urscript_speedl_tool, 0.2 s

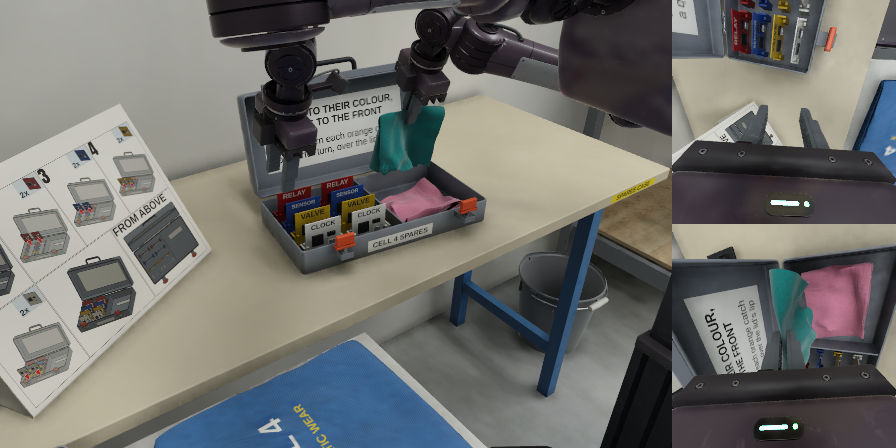R 142 450 1119, -16 94 31, 42 35 -83, 6. L -87 435 842, -13 97 22, 50 26 -83, 41. Base. Camera 638, 0 53 85, 100 0 0

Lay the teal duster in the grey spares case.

speedl(in_tool([0.003, -0.008, 0.057, 0.04, -0.01, 0.00]), a=5) # right
rq_move(239) # right
speedl(in_tool([0.000, 0.000, 0.000, 0.00, 0.00, 0.00]), a=5) # left
rq_move(161) # left
set_base([0.000, 0.000, 0.00])
